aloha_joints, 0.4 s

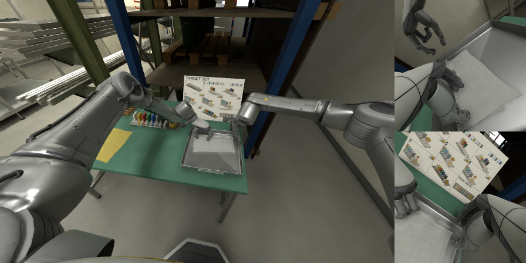R joints 80 43 -84 83 -125 58 -111, 716 -95 97, -1 0 -100, 100 1 -1, 32, tips 15 27 134, 26 75 136, 7 75 135, -11 44 71. L joints 89 32 -136 65 17 35 69, 705 80 21, 0 0 -100, -9 100 0, 53, tips 13 -16 134, 26 -86 136, 7 -86 135, -11 -43 71. Torso joints 732. Base. Head 10 44. Camera 138 14 634, 70 13 -70, 18 -98 0
[1.550, 0.562, -2.366, 1.127, 0.290, 0.606, 1.208, 0.51, 0.013, -0.016, 0.134, 0.026, -0.086, 0.136, 0.007, -0.086, 0.135, -0.011, -0.043, 0.071, 1.394, 0.746, -1.466, 1.445, -2.180, 1.014, -1.931, 0.31, 0.015, 0.027, 0.134, 0.026, 0.075, 0.136, 0.007, 0.075, 0.135, -0.011, 0.044, 0.071, 0.732, 0.000, 0.000, 0.000, 0.176, 0.768]

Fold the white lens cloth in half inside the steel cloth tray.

[1.529, 0.575, -2.344, 1.114, 0.293, 0.626, 1.177, 0.51, 0.013, -0.016, 0.133, 0.026, -0.085, 0.136, 0.007, -0.085, 0.135, -0.011, -0.043, 0.071, 1.394, 0.746, -1.466, 1.443, -2.179, 1.013, -1.932, 0.32, 0.014, 0.026, 0.135, 0.026, 0.075, 0.136, 0.007, 0.075, 0.135, -0.011, 0.044, 0.071, 0.732, 0.000, 0.000, 0.000, 0.176, 0.771]
